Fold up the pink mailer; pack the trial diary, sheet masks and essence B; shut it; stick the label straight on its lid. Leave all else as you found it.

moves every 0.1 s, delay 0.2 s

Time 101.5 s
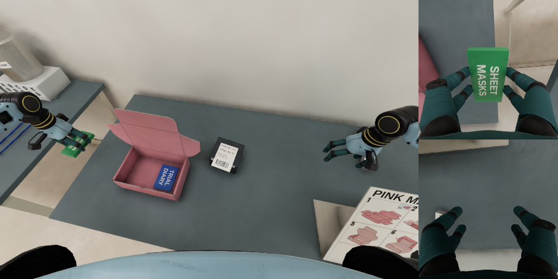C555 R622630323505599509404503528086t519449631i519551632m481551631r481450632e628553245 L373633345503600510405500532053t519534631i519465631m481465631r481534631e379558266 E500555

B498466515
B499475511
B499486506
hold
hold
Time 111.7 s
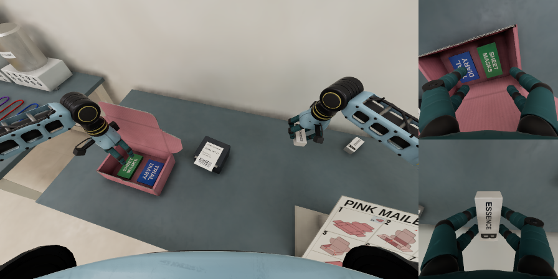C555 R582621346503598520401500516031t518477630i519524631m481524631r481477632e618569268 L420630331500600500418500558070t519543631i519457631m481457631r481543631e380559267 E500555

R452490512501489500500
R472494506
hold
hold
hold
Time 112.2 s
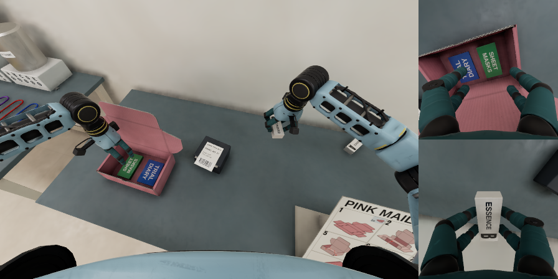C555 R565618351501598520400500503031t518477630i519524631m481524631r481477632e610573278 L420630331500600500418500558070t519543631i519457631m481457631r481543631e380559267 E500555

hold
hold
B499505498
B496512495
B493521491
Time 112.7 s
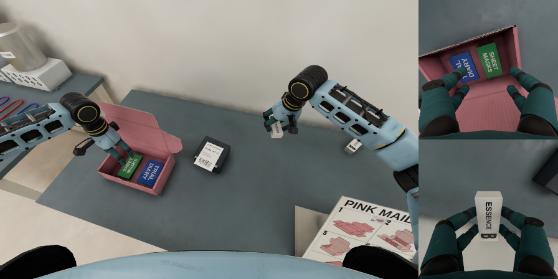C555 R564618351500598521400500502031t518477630i519524631m481524631r481477632e609573278 L420630331500600500418500558070t519543631i519457631m481457631r481543631e380559267 E500555

L497500498 B490530488
B487538485
B485546482
R498499499 B483552479
B482558476
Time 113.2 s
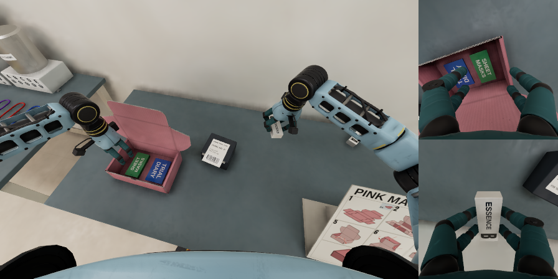C555 R564618351500598521400500502031t518477630i519524631m481524631r481477632e609573278 L420630331500600500418500558070t519543631i519457631m481457631r481543631e380559267 E500555

B480562474
B479566473
B478569472
B478570471
B478570471
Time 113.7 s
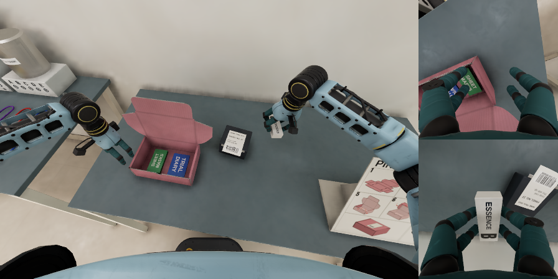C555 R564618351500598521400500502031t518477630i519524631m481524631r481477632e609573278 L420630331500600500418500558070t519543631i519457631m481457631r481543631e380559267 E500555

B478569472
B479567473
B480563474
B481558476
B483553478
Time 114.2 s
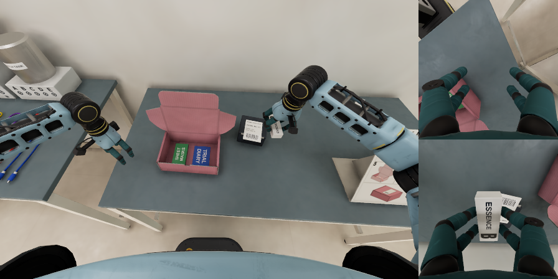C555 R565618351501598521400500502031t518477630i519524631m481524631r481477632e613573281 L420630331500600500418500558070t519543631i519457631m481457631r481543631e384559267 E500555

B485547480
B487540483
B489531487
B492523491
B495514494
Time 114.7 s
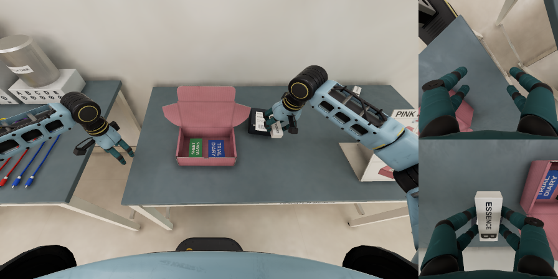C555 R565618351501598521400500502031t518477630i519524631m481524631r481477632e611573278 L421630331500600500418500558070t519543631i519457631m481457631r481543631e381559267 E500555

hold
hold
R499500498 B500500500
R480498492
R457495486
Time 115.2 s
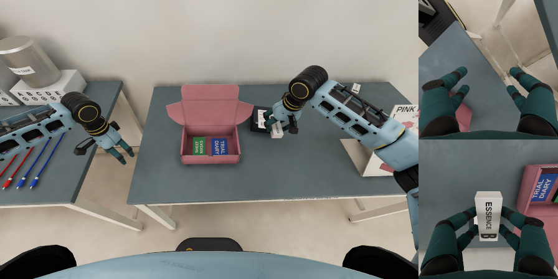C555 R565618351500598521400500502031t518477630i519524631m481524631r481477632e609573278 L420630331500600500418500558070t519543631i519457631m481457631r481543631e380559267 E500555

R439497484499499500500
R432503487
R431512494498499500500
R432519501
R433525506
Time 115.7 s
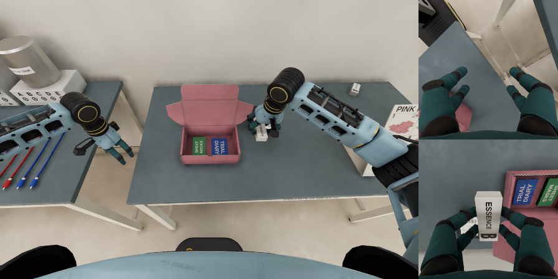C555 R545619347500598520400500502031t518477630i519524631m481524631r481477632e600577286 L420630331500600500418500558070t519543631i519457631m481457631r481543631e380559267 E500555

R435530510499499501500
R439535512
R446540511
R459546509500499500500
R473552505
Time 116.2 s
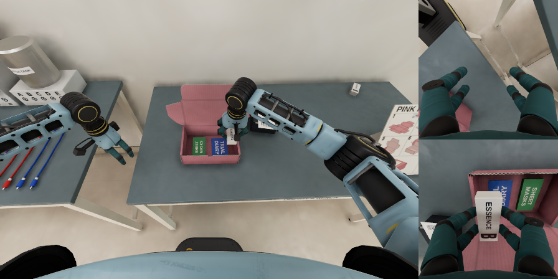C555 R520631351500599517400500501031t518477630i519524631m481524631r481477632e580582294 L420630331500600500418500558070t519543631i519457631m481457631r481543631e381559267 E500555

R487555503
R495556500
R500548499
R502538499
R502523499
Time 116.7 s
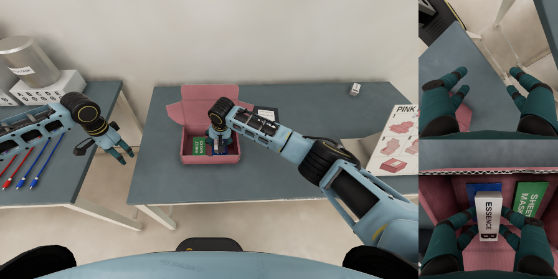C555 R513652353500599517400500500031t518477630i519524631m481524631r481477632e569587293 L420630331500600500418500558070t519543631i519457631m481457631r481543631e380559267 E500555

R502512499
hold
hold
hold
hold
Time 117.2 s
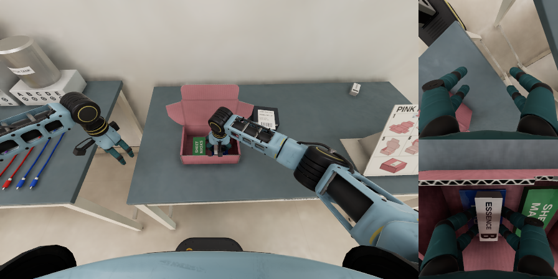C555 R513657353500598517400500500031t518477630i519524631m481524631r481477632e568589292 L420630331500600500418500558070t519543631i519457631m481457631r481543631e381559267 E500555

hold
hold
R503499499
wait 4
Rt500505499i500490498m500489497r500512497
Rt500502500i500497499m500496499r500504499
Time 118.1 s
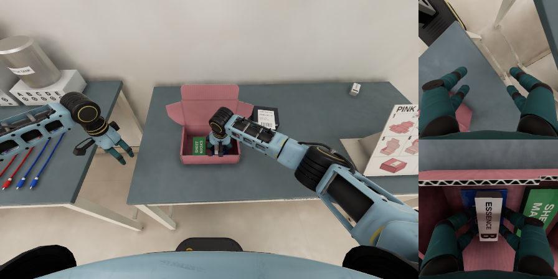C555 R514657353500598517400500500031t518477630i519524631m481524631r481477632e569589292 L420630331500600500418500558070t519543631i519457631m481457631r481543631e381559267 E500555

Rt500499500i500501500m500501500r500499500
Rt500497500i500503500m500503500r500497500
Rt500495500i500505500m500505500r500495500
Rt500492500i500508500m500508500r500490499
Rt500494500i500506500m500506500r500493499
Ri500503500m500503499
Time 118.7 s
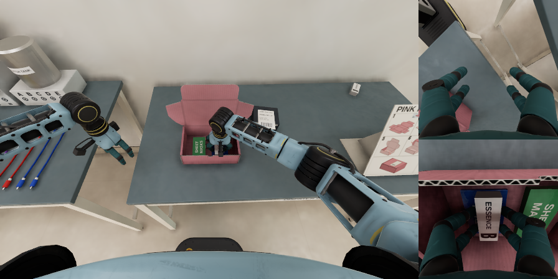C555 R514657353500598517400500500041t518472631i519529631m481529631r481472632e569589292 L420630331500600500418500558070t519543631i519457631m481457631r481543631e381559267 E500555

R501496499m500501500r500499500
R501479499
R502458499e511486508
R504441498500499500500
R509436496499497500500
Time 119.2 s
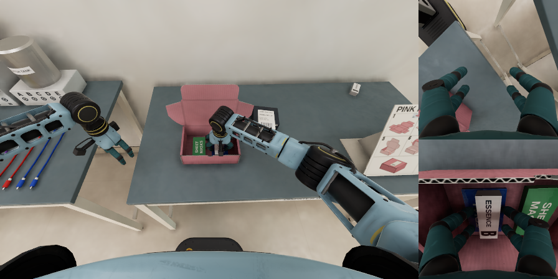C555 R514652353500598518400500500048t518468631i519532631m481533631r481468631e570588292 L420630331500600500418500558070t519543631i519457631m481457631r481543631e381559267 E500555

R523442492498491499500
R538452488496486499500
R553466485494480498500
R562476484493477498500
R568485487493474497500
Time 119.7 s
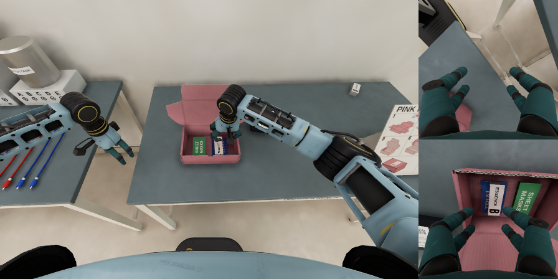C555 R523631351499599515401501489048t518468631i519532631m481533631r481468631e583581293 L420630331500600500418500558070t519543631i519457631m481457631r481543631e381559267 E500555

R570492492493473497500
R571498499493473497500
R571502505493473498500
R570505509493474498500
R567506511494476498500
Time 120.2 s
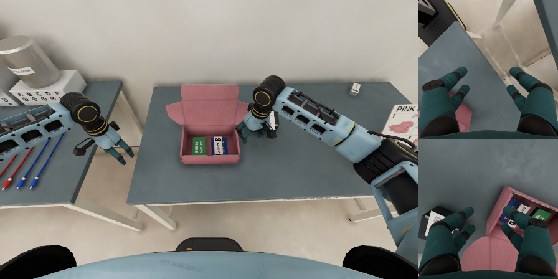C555 R548628348498600506411501455048t518468631i519532631m481533631r481468631e599576287 L420630331500600500418500558070t519543631i519457631m481457631r481543631e380559267 E500555

R549505508496482498500
R529503505
hold
R504500500
hold
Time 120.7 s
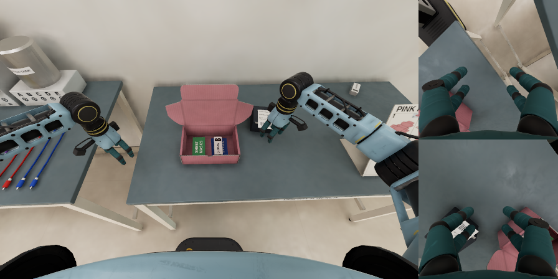C555 R565630351499600500423499436048t518468631i519532631m481533631r481468631e604574284 L420630331500600500418500558070t519543631i519457631m481457631r481543631e380559267 E500555

hold
R493478505505492497500t500505500i500495500m500495500r500505500 L511493512505508495500t500494500i500506500m500505500r500494500
R486457511510484495500 L522488526510516490500t500488500i500512500m500511500r500488500
R479439516514477493500m500495500r500505500 L531483538514522486500t500488500i500512500m500511500r500488500
R476432517516474493500t500505500i500495500m500494500r500505500e496475514 L535481542516525484500t500488500i500512500m500512500r500488500
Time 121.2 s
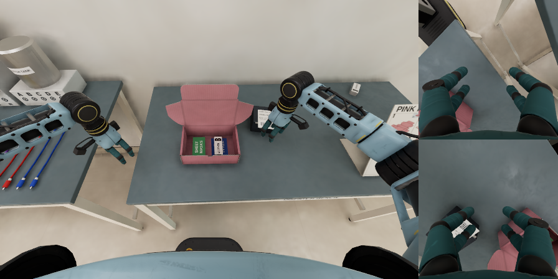C555 R564626352501600504427504432042t518472631i519530631m481530631r481470631e604572285 L422628334504600503422501562061t519538631i519461631m481461631r481539631e380559268 E500555

R475430518516473492500i500495500m500494500r500505500e494473515 L536480544517526483500t500489500i500512500m500512500r500489500
R473430518517473493500t500501500i500499500m500498500r500501500 L537479545517527483500t500497499i500505499m500505499r500495499
R468434518516473493500t500504499i500494499m500493498r500507498 L537480545517527483500t500494499i500510498m500510498r500490498
R461439518516474493500t500499500i500499500m500499500r500501500 L537480545518526483500t500499500i500502500m500503500r500498500
R451449517515476493500t500503500i500495499m500494499r500506499 L537480545518526483500t500495500i500506499m500507499r500494499
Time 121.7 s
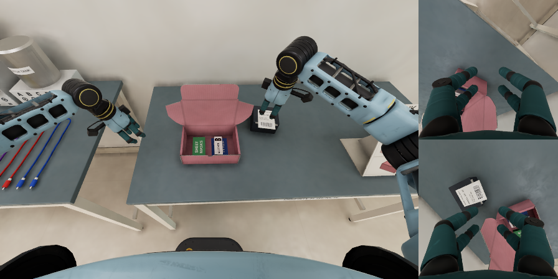C555 R555599360506596526456526414033t518476631i519525631m481524631r481476631e602562290 L437621351529594517448501585034t519525630i519475631m481474631r481525631e384561274 E500555

R441460516514479494500t500506499i500491498m500491498r500509498 L537480546518526483500t500500501i500501500m500501500r500499500
R433472514512482495500t500500501i500500501m500501500r500499500 L537480546518526483500t500496499i500507499m500507499r500493499
R428482512511484496500m500504501 L535482544517525483500t500501501i500498501m500498501r500502501
R425488511510485496500 L527487531513518487500t500501500
R427493510509486497500t500499500r500497501 L516492517508511492500r500504501
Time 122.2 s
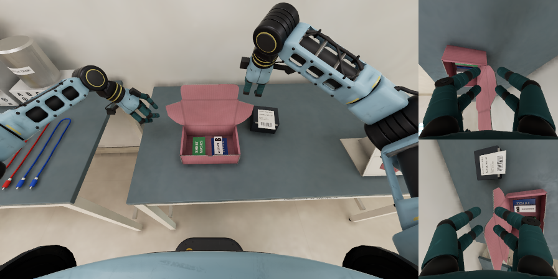C555 R533584368504590544484544412026t518478631i519520631m481520630r481480630e589557299 L451614368556580521479489597024t519521631i519481630m481481630r481519630e394566285 E500555

R437502508508489497500 L508496506
R451514505506491498500i500501500
R470526502
R486533501
R496527500
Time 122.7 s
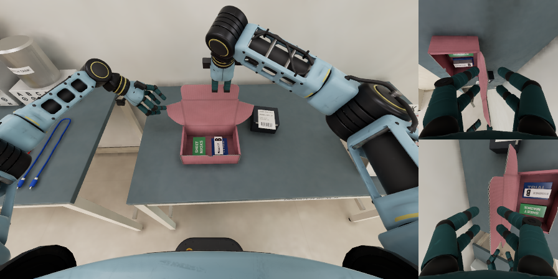C555 R509587372501585553499553415029t518477631i519523631m481523631r481477631e574556304 L456612373563575521487484598030t519523631i519477631m481477631r481523631e399568288 E500555

hold
hold
R501502498 L500499498
hold
hold
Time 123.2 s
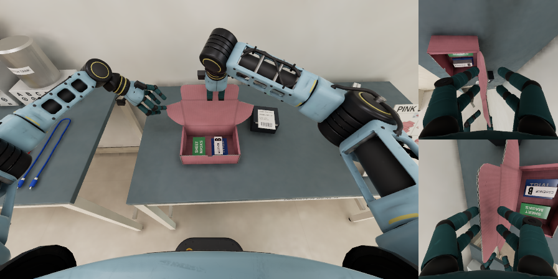C555 R508593372500585553500553415029t518477631i519523631m481523631r481477631e573559304 L456612373563575521487484598030t519523631i519477631m481477631r481523631e398568288 E500555

hold
hold
L502499499
hold
L502498498
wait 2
L502499499
hold
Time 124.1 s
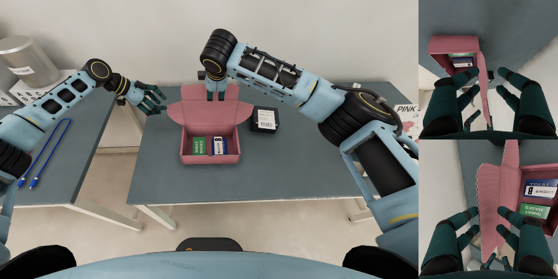C555 R508593372500585553499553415029t518477631i519523631m481523631r481477631e573559304 L456611373563575521487484598030t519523631i519477631m481477631r481523631e398568288 E500555

hold
R501500499t500505500i500494500m500495500r500505500
R501501499
Rt500505500i500494500m500494500r500505500
R501500499t500505500i500494500m500494500r500505500
Rt500505500i500494500m500495500r500505500
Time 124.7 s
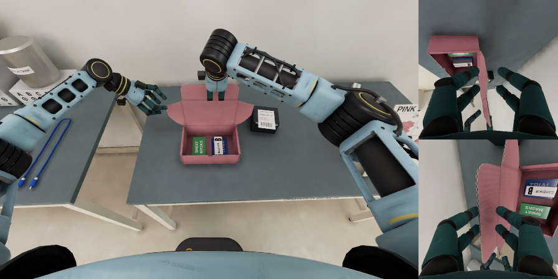C555 R508593372500585553499553415021t518481631i519519631m481519631r481480631e573559304 L456611373563575521487484598030t519523631i519477631m481477631r481523631e398568288 E500555

Rt500505500i500494500m500495500r500505500
R501498498t500505500i500494500m500495500r500505500
R501499496502500500500t500505500i500494500m500495500r500505500
R502501487508500500500t500506500i500494500m500495500r500505500
R502504477516500500500t500501500i500496500m500494500r500505500
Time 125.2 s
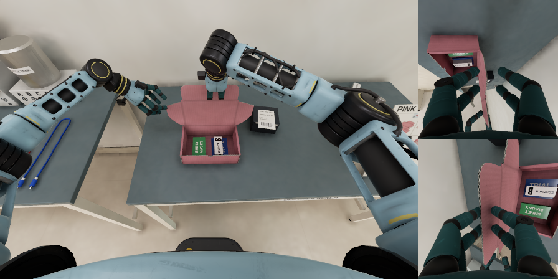C555 R508593372500585553500553415006t518488631i519511631m481512631r481487631e573559303 L456611373563575521487484598030t519523631i519477631m481477631r481523631e398568288 E500555

R502507469524500500500i500499499m500497500r500501500
R502511467528499501500t500508496i500490495m500492496r500509496 L501499498
R501514469530499501500t500515493i500482490m500484491r500518490
R501517474531499501500t500519491i500477487m500479488r500525486
R501519479532500501500
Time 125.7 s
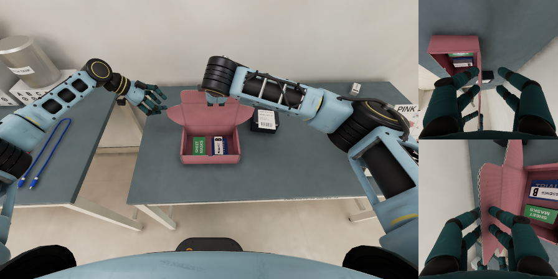C555 R509594364501569572500572431001t518490631i519507631m481507631r481489631e582565301 L456611373563575521487484598030t519523631i519477631m481477631r481523631e398568288 E500555

R501522484532500501500i500479489m500482490
R501525489532500501500t500517492i500480489
R501527493531499501500i500481490
R500529496531499501500e490524493
R500529498532499501500e485524494
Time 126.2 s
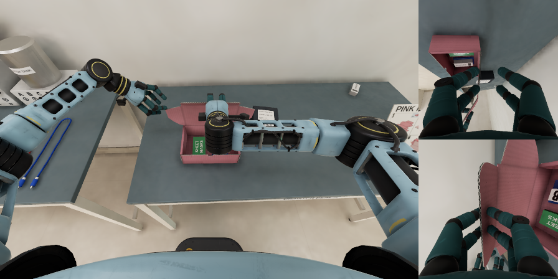C555 R508600358501534594500594466000t518491631i519504630m481504629r481491630e583573298 L456611373563575521487483598030t519523631i519477631m481477631r481523631e399568289 E500555

R500530500532499501500e479525494 Le500496501
R500530502532499501500
R500531506532499500500i500479488m500481489
R500530509531499500500
R500523508523499500500
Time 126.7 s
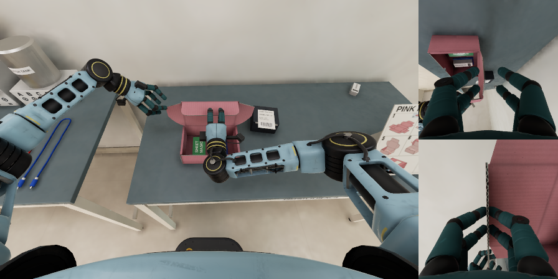C555 R508610358501493600499600507000t518493630i519506631m481506630r481493630e576583295 L456611373563575521487483598030t519523631i519477631m481477631r481523631e398567289 E500555

Rt500514493i500478487m500480488r500520489
hold
hold
hold
Ri500477486m500478487r500519490
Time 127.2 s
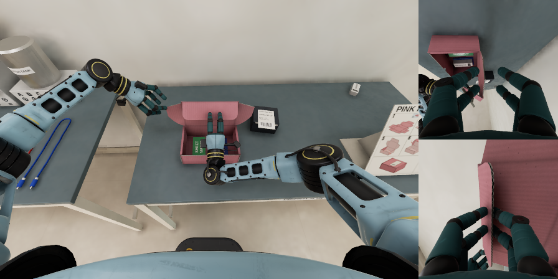C555 R508616361501468595500595532000t518493630i519506631m481507631r481493629e568588293 L456612373563575521487484598030t519523631i519477631m481477631r481523631e398567289 E500555

Rt500510496i500482491m500483491r500515493
R500501498t500504499i500494497m500494497r500505498
R500501497t500499500i500501500m500501500r500499500
R500500495t500497500i500503500m500503500r500497500
R500499495t500495500i500505500m500505500r500495500
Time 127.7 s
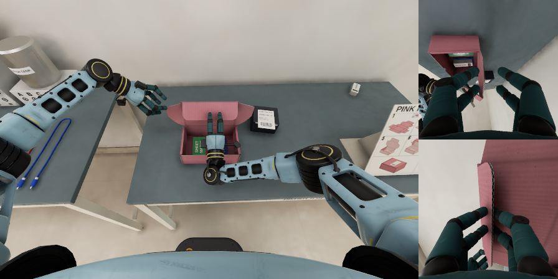C555 R508616360500469595500595531000t518493630i519507632m481508631r481493630e568588293 L456612373563575521487484598030t519523631i519477631m481477631r481523631e398567289 E500555

R500498494t500485500i500516499m500515499r500485500
R502499492498500500500t500484500i500514500m500514500r500483500
R511503479489500500500t500486500m500510500r500484500
R522506465477500500500t500492499i500504500r500490500e541489498
R535504463467500499500i500497499m500498499r500497499
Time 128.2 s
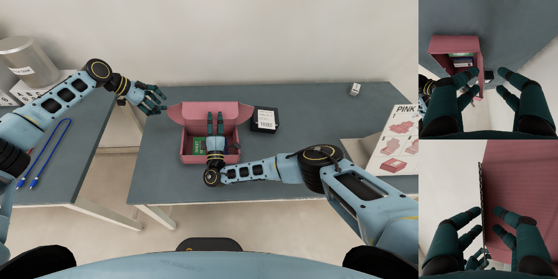C555 R509616357500472596500596528032t519473631i519522631m481522631r481473631e571588292 L456612373563575521487484598030t519523631i519477631m481477631r481523631e398567288 E500555

R545500470461500499500t500508499i500489497m500490497r500511498
R550496480459500499500t500516497i500481493m500481493r500522495
R551493488458500500500i500485495m500485495r500521496
R551492491457500500500t500500501i500509502m500509502r500499502
R550491493457500500500
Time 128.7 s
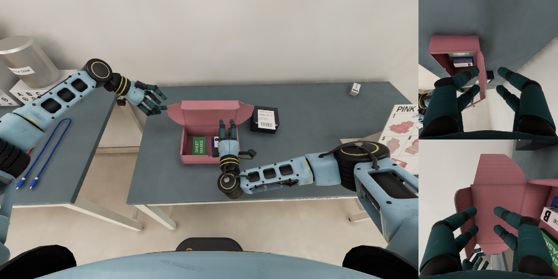C555 R524618347500520598500598480009t519482628i519508627m481508627r481485628e594578289 L456611373563575521487484598030t519523631i519477631m481477631r481523631e398567288 E500555

R548491498457499501500t500494503
R544491505457497504500e538451478
R538490516458496509500
R532488526459495514500
R528486535461495517500
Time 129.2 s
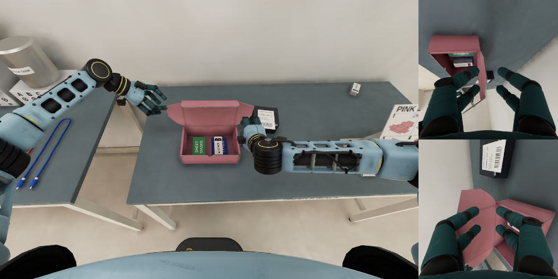C555 R541617346499565576500576435029t519477631i519522631m481523631r481478631e612560280 L456611373563575521487484598030t519523631i519477631m481477631r481523631e398567288 E500555

R524485539463494520500
R519486542468493526500
R514488543475493532500
R508491543483494538500
R504496541490496540500 L502501499
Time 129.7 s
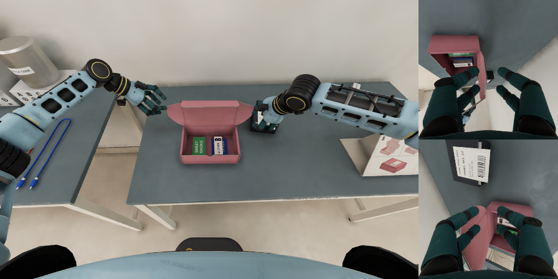C555 R551614359476591534493534406029t519477631i519523631m481523631r481477631e612554282 L456612373563575521487484598030t519523631i519477631m481477631r481523631e398567288 E500555

R494508531495498532500 L510510498
R484520520498499521500 L519521498501500500500
R475530509 L526530498
R472533502500500505500 L527533498501499500500
R478525499 L521525498
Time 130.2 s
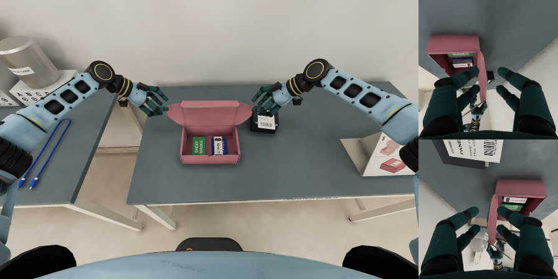C555 R548617373438575522487517402029t519477631i519523631m481523631r481477631e604563287 L460617373563575521487483598030t519523631i519477631m481477631r481523631e399569289 E500555

L512515498
R495506498
hold
hold
hold
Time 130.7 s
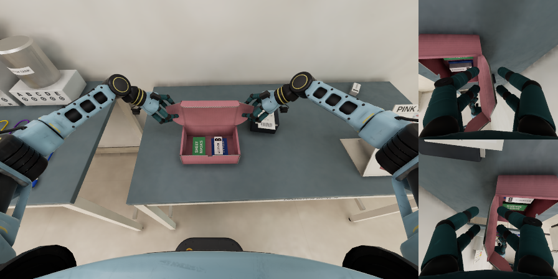C555 R543623373437574522487517402029t519477631i519523631m481523631r481477631e601567289 L465623373563575522486483598030t519523631i519477631m481477631r481523631e402572289 E500555

hold
hold
R499499498
L499499498
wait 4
Rt500505500i500495500m500496500r500505500 L500500499t500495500i500505500m500506500r500495500
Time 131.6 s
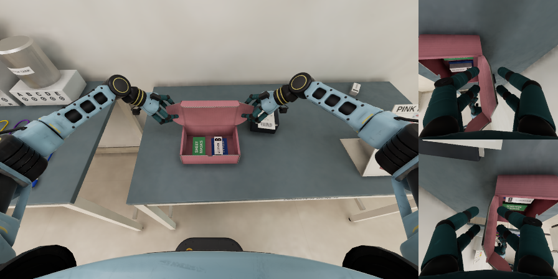C555 R543623373437574522487517402029t519477631i519523631m481523631r481477631e601567289 L465623372563575522486483598030t519523631i519477631m481477631r481523631e402572289 E500555

R499500499 L501500500
Rt500505500i500495500m500496500r500505500 Li500505500r500495500
R499499499499500500500t500505500i500495500m500496500r500505500 L501500500499501500500t500495500i500505500m500506500r500495500
R500499499t500505500i500495500m500496500r500505500 Lt500495500i500505500m500506500r500495500
Rt500505500i500495500m500496500r500505500 L500499499i500505500m500506500r500495500
R501499498499501500500t500505500i500495500m500496500r500505500 L500498499499500500500t500495500i500505500m500506500r500495500
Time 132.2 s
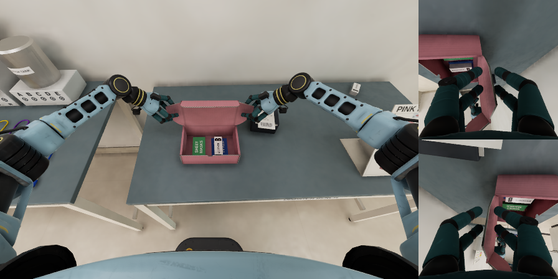C555 R542623373437574521487517402015t519485631i519516631m481518631r481484631e601567289 L465623373563575521487483598016t519516631i519484631m481485631r481516631e403572290 E500555

R501499497499503499500t500505500i500495500m500496500r500505500 L500498499499498500500t500495500i500505500m500506500r500495500
R500499494498512499500t500506500i500495500m500496500r500505500e510493494 L501499495498489500500t500495500i500505500m500506500r500495500
R499499489498522499500t500506500i500495500m500496500r500505500e520488487 L502499490498478500500t500495500i500505500m500506500r500495500
R497499484497535500500t500505500i500495500m500496501r500505500 L504499483497465500500t500501500i500505500m500501499r500495500
R494499479496543501500t500500499i500499500m500496501r500505500 L507499479496457499500t500501500i500505500r500495500
